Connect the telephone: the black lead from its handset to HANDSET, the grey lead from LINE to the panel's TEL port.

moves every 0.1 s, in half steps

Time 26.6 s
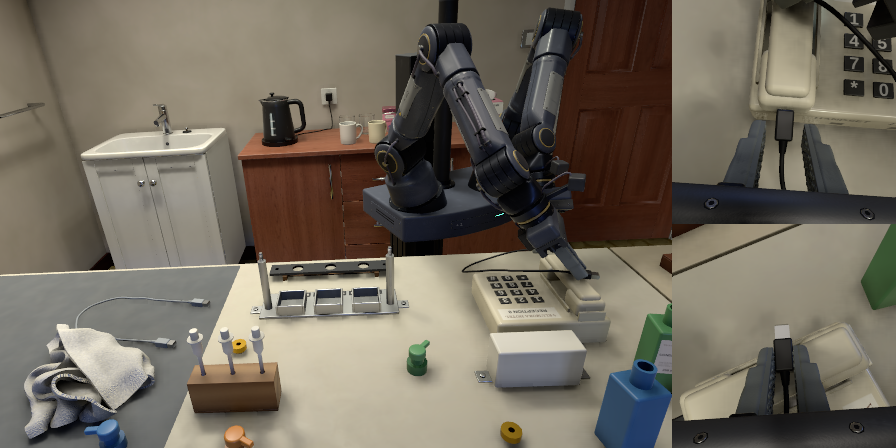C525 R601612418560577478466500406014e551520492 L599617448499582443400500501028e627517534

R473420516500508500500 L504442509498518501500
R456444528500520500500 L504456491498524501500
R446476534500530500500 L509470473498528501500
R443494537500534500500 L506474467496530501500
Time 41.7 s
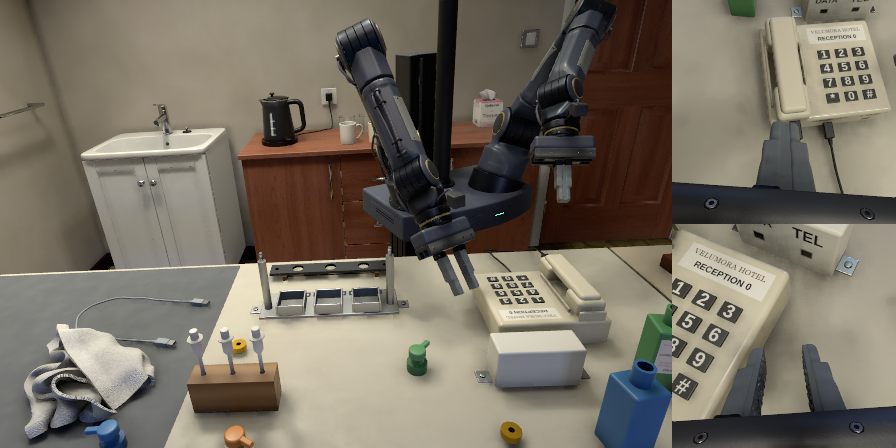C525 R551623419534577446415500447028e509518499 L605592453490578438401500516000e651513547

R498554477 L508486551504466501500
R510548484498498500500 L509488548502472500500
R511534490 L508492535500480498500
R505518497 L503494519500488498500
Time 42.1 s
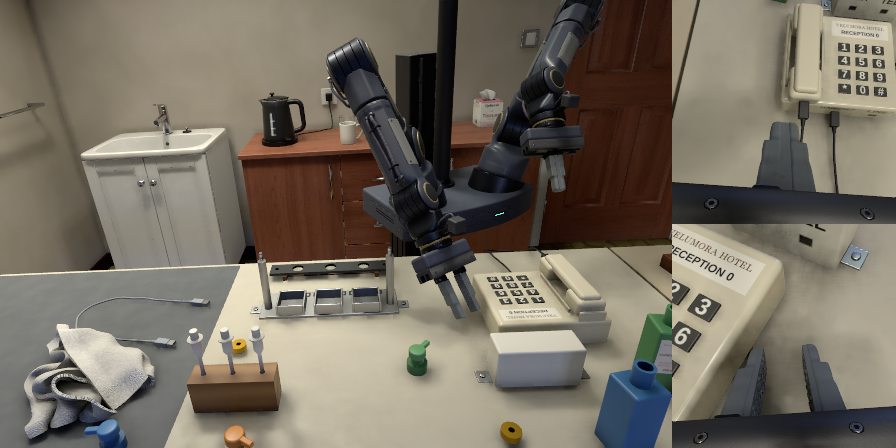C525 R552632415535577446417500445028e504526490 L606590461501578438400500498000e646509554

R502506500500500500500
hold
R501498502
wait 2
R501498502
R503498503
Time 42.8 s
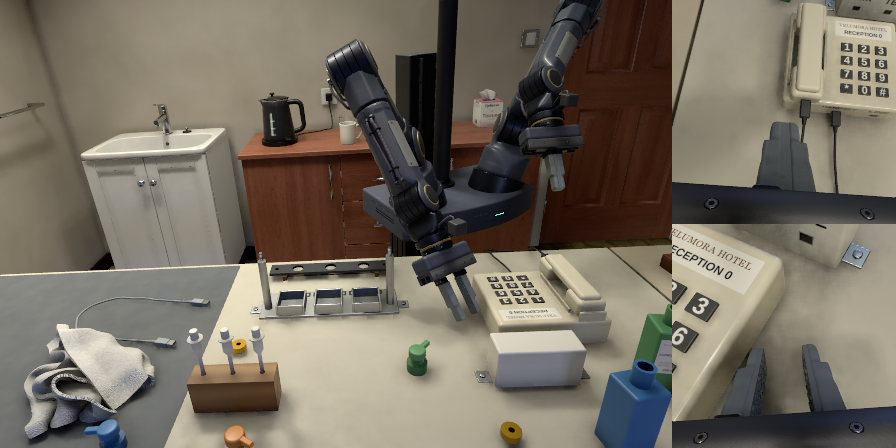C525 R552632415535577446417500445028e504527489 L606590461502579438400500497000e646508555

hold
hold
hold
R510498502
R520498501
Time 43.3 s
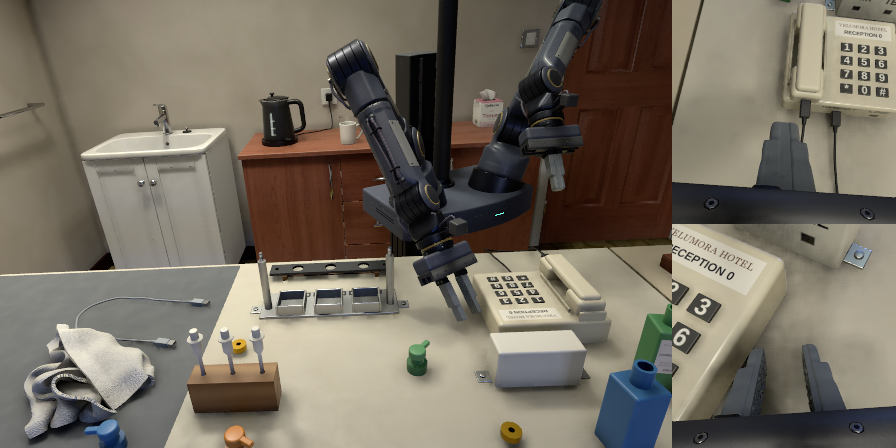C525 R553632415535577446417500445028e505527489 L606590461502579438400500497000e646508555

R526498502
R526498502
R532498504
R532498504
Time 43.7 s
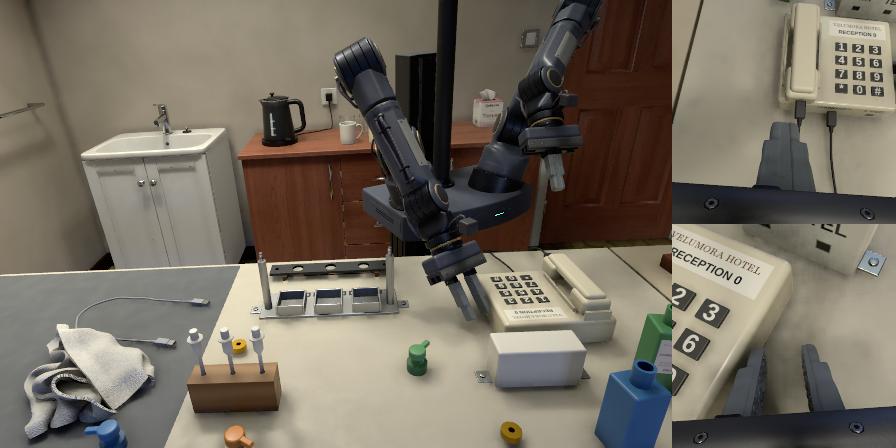C525 R557632415535577446416499445027e509526487 L606590461502579438400500497000e646508555

R534498504
R530498503
hold
hold
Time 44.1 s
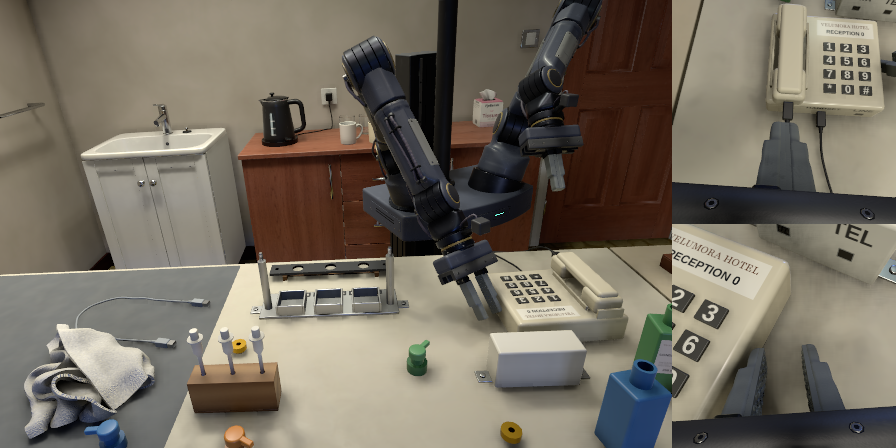C525 R562632415535577446416499445027e512526486 L606590461502579438400500497000e646508555

R505498503
hold
R505496505
R491480510
R479456517
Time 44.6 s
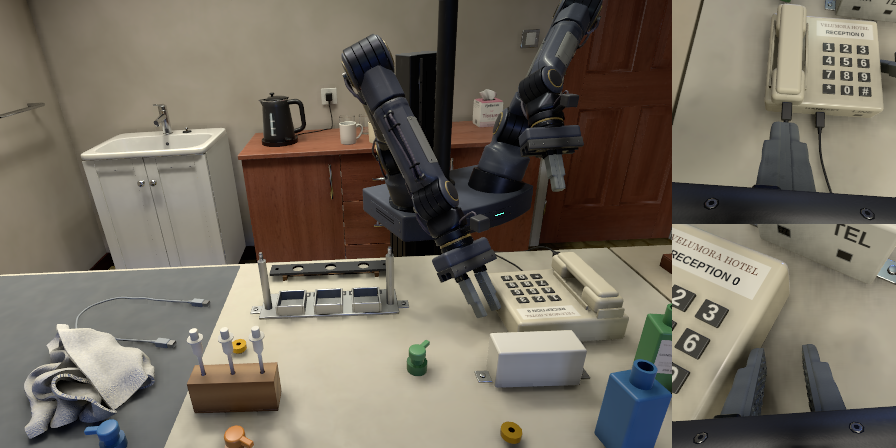C525 R561630416535577446417500445028e512525487 L607590461502579438400500497000e646508555

R475426527
R483408533500498500500
R495392530500496500500
R505390520500492500500
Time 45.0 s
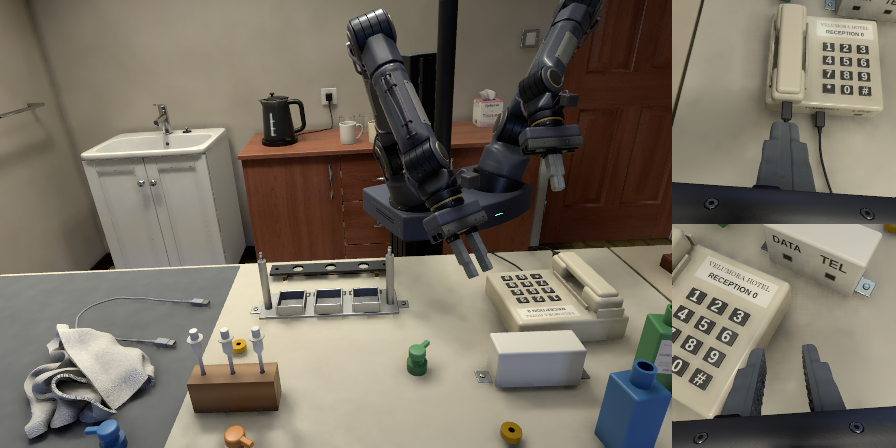C525 R558610422536577447418500443028e515513504 L607590461502579438400500497000e646508555

R514392510500488500500
R518400502500488500500
R517418498500490500500
R513442499500494500500
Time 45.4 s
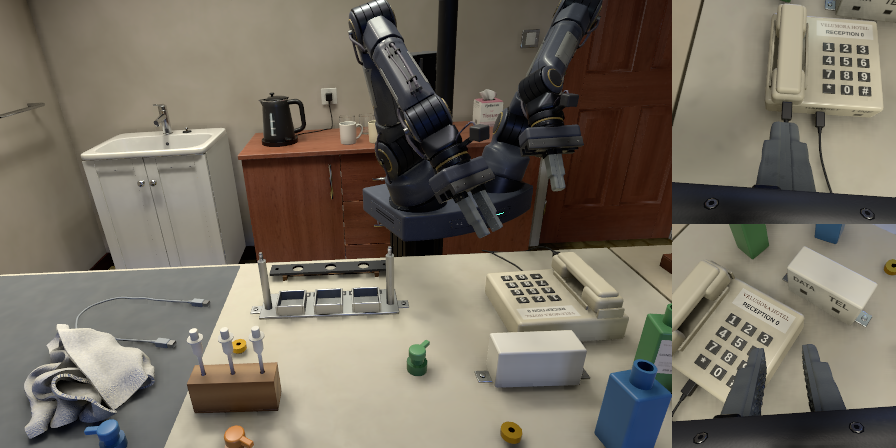C525 R561592422540577450422500437028e516508516 L607590461502579438400500497000e646508555

R506472500500496500500
R504488501
hold
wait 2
B499497500
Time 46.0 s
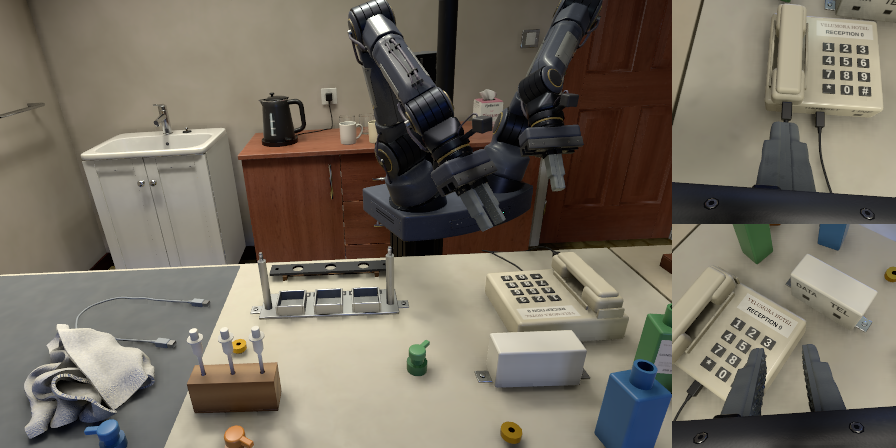C525 R562589422541577451423500436028e516508517 L607590461502579438400500497000e646508555

B497492501
B494485502
B492478503
B490472503
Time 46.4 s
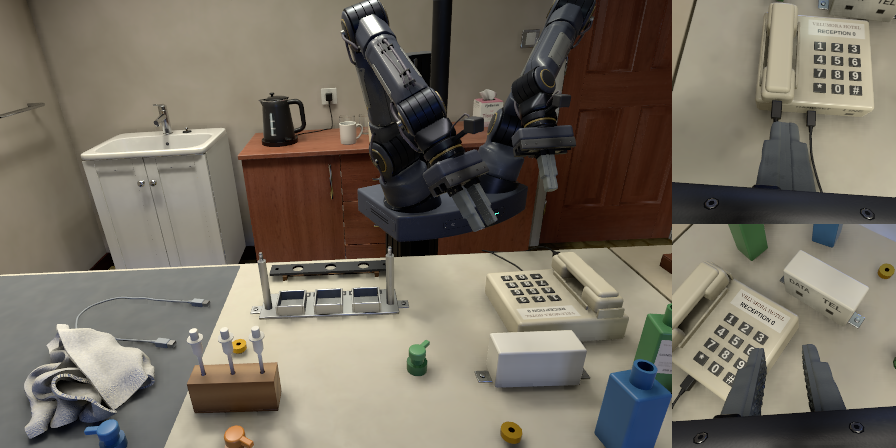C525 R557589422541577451423500436028e510507516 L601590461502579438400500497000e640508555

B488466504
B485461505
B484456506
B482451506
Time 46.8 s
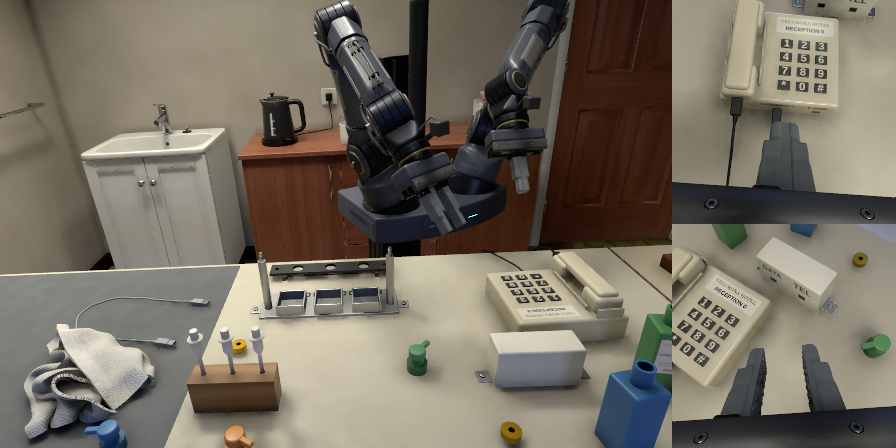C525 R542589420542577451424500435028e494508514 L586590460503579438400500495000e623508555

B481447506
L499500502 B479443507
B478440508
B476437508
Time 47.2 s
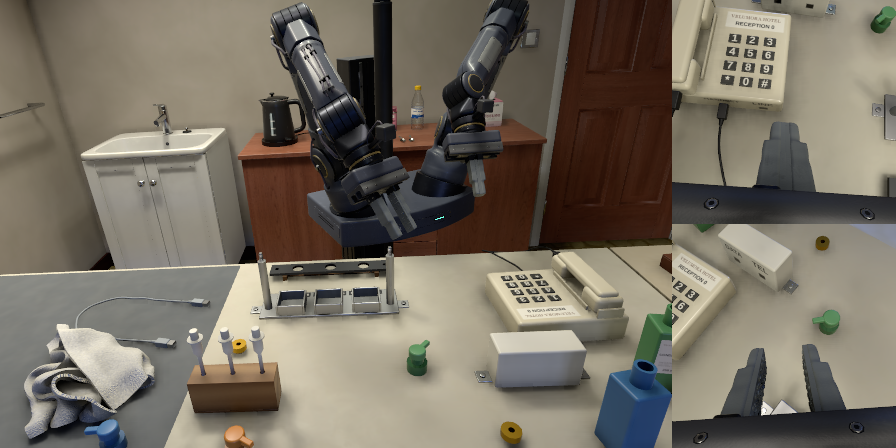C525 R520589418543577452426500433028e470508511 L563590459504579438400500493000e598508554

B475434508
B475430508
B475429509
B474429509
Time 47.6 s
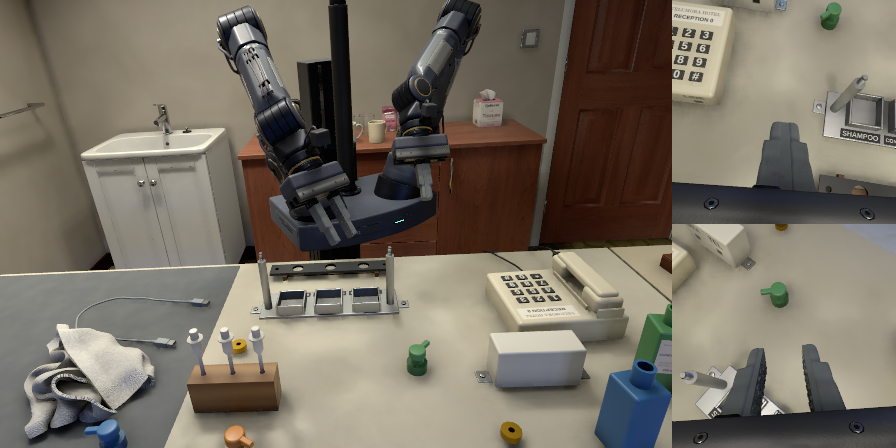C525 R493589414544577453427500431028e441508506 L535590456506579438400500491000e568508552

B474430509
B474430508
B475431508
B475431509
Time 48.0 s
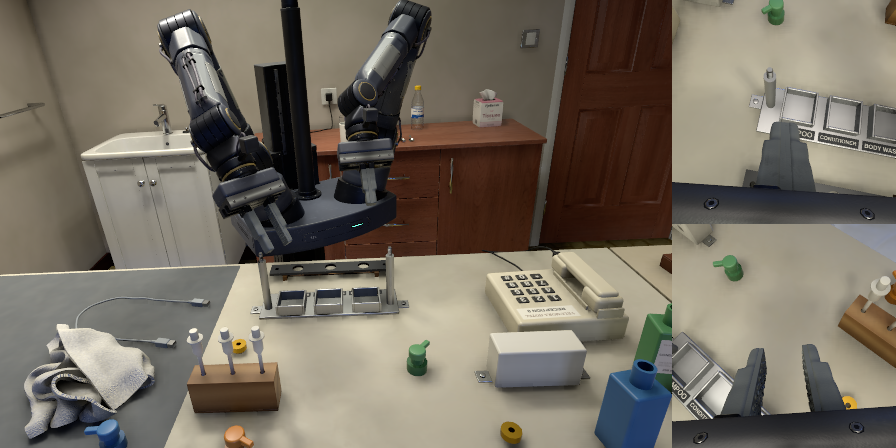C525 R466589410545577454429500429028e412508501 L507590453508579439401500488000e537508550

B476434509
B477437508
B478440507
B480444506
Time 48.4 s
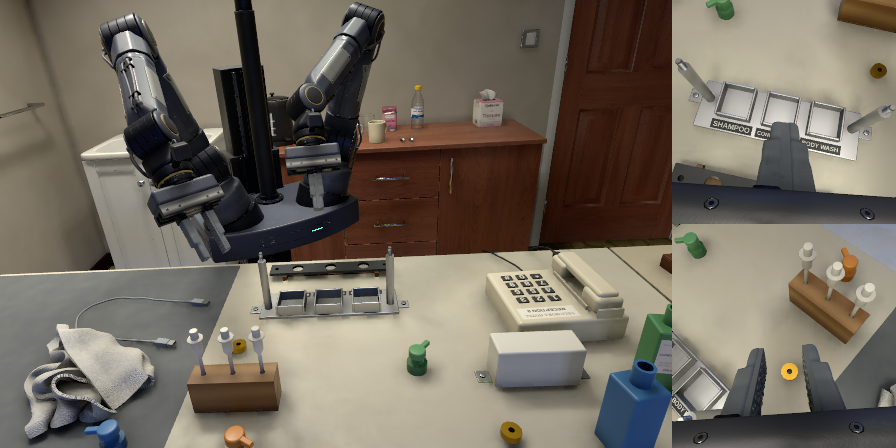C525 R440589406547577455431500428028e385508495 L481590450509579439401500486000e509508547

B481448506
B482451506
B484456506
B486462505
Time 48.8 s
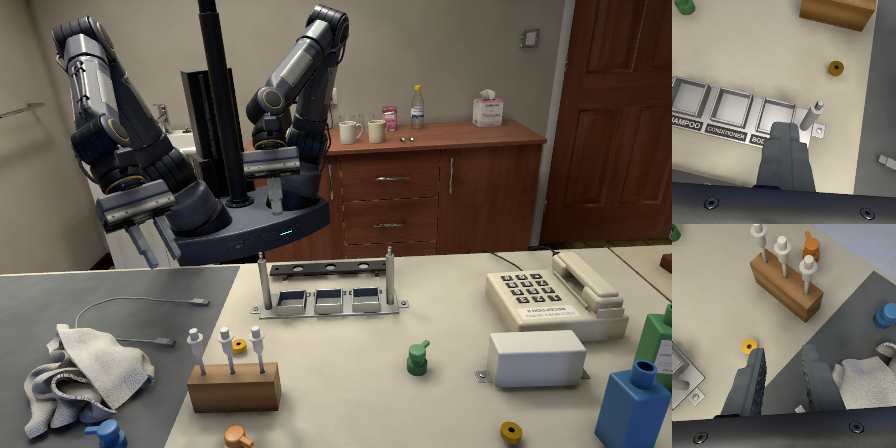C525 R422589402547577456432500427028e364508490 L461590447510579439401500484000e488508544

B488468504
B490474503
B492479503
B495486502
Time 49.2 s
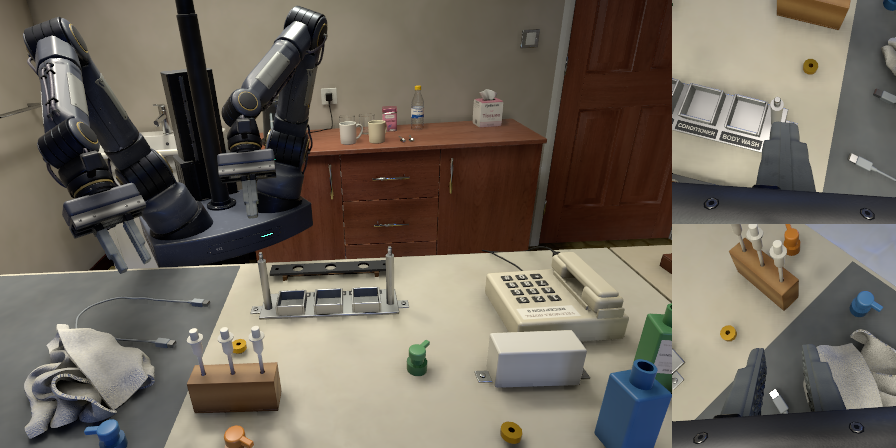C525 R411589400548577457433500426028e353508487 L450590445511579439401500483000e476508543

B497493501
hold
hold
hold
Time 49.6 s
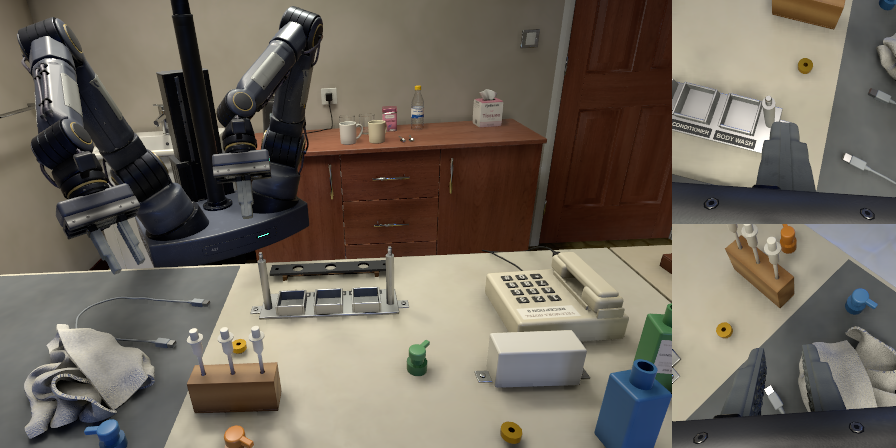C525 R410589399548577457433500426028e351508487 L449590445511579439401500483000e474508543

hold
R494508508500496500507 L483508504500492500540
R489520517500494500500 L465520507500484500540
R479534524498490499500 L442532509500476500540
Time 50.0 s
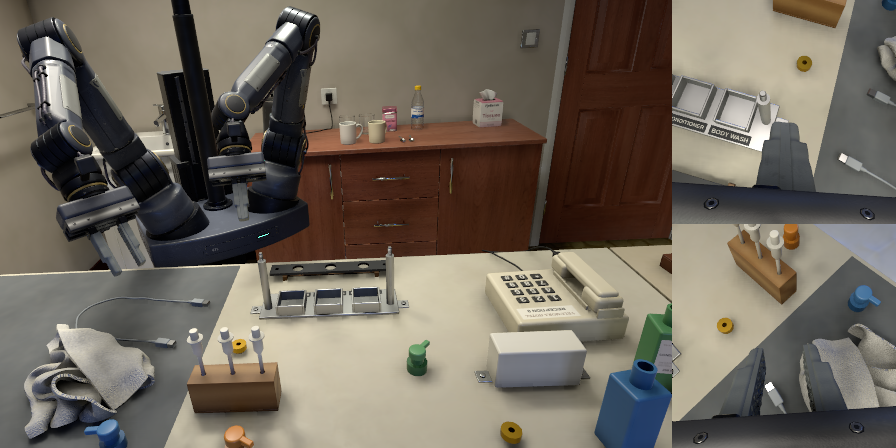C525 R409592401549577458435500424035e350508487 L445592445514579440403500478000e471508540

R474542531498486499500 L430540512498470499540
R471550534498484499500 L421544513498466499538
R470554537500482500500 L421544513498464499500
R469556539500482500500 L423544514500464500500
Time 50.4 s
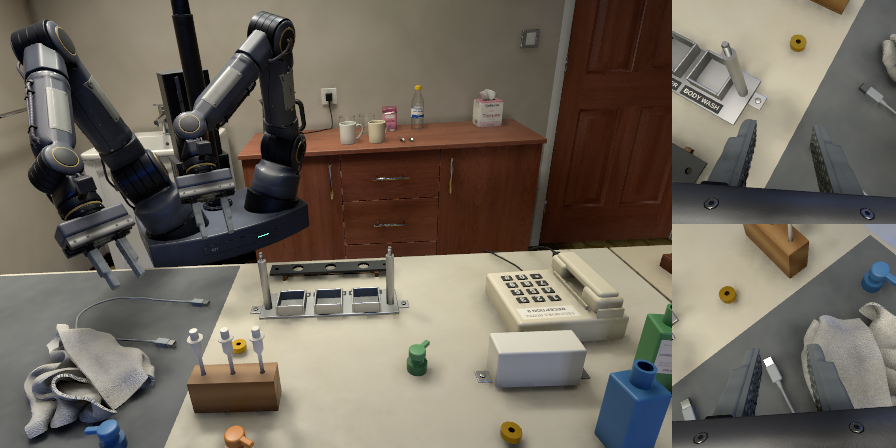C525 R403602407553576463443500418035e348509486 L429601447528578444410500456044e455511529

R471556538501482498500 L423546514500464500500
R472558536498482499500 L423546514498464499500
R478558532498484499500 L423548514498466499500
R492554520500488500500 L436554508500470500500
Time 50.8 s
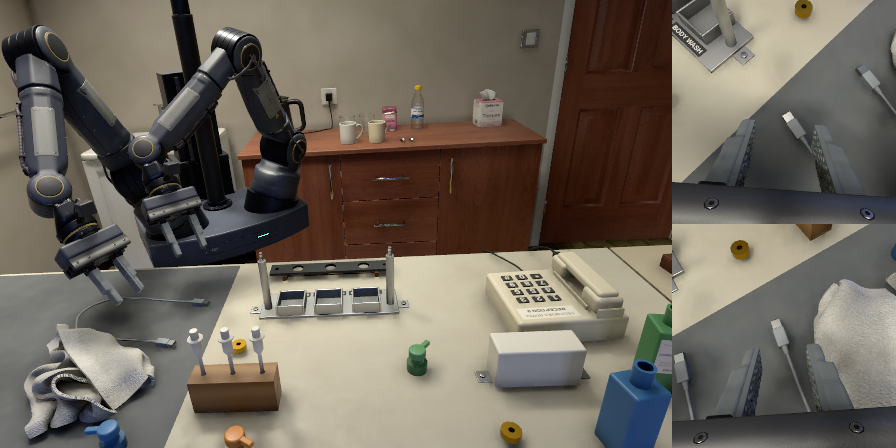C525 R397614414558575469454500411035e346511481 L413611449542578453425501434044e436518519

R505550509 L452562502499474502500
R513538501 L478554495499484502500
R512522498 L500538494
R509510499 L508520497
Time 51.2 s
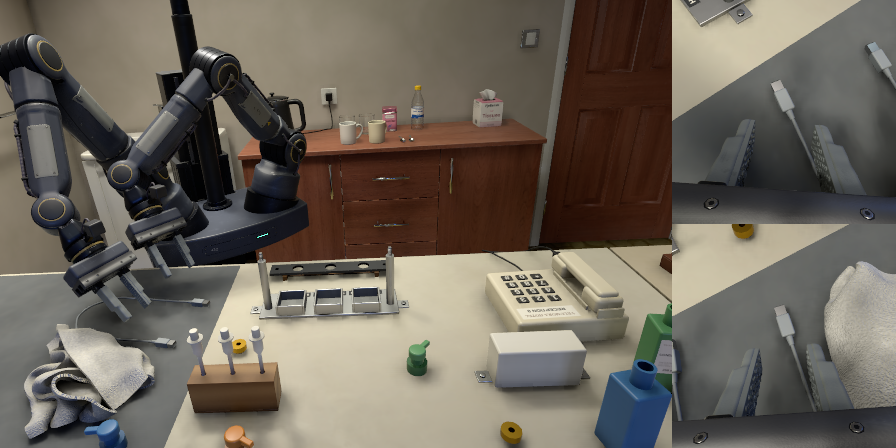C525 R399623414559575471456500410035e347514473 L407622448547578459434500425044e426527512

L504506500500500500500
L499498502
hold
R501500503 L502500501
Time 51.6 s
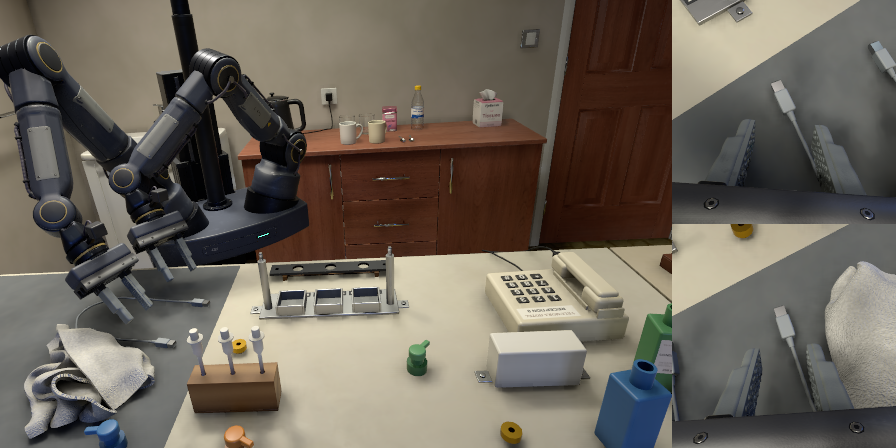C525 R399623414559575471456500410035e347515473 L408623448547578459434500425044e426527512

R512510496 L511512494500502500500
R523522490500502500500 L519524486
R529532486 L526534478500502500500
R532536485500504500500 L527538476
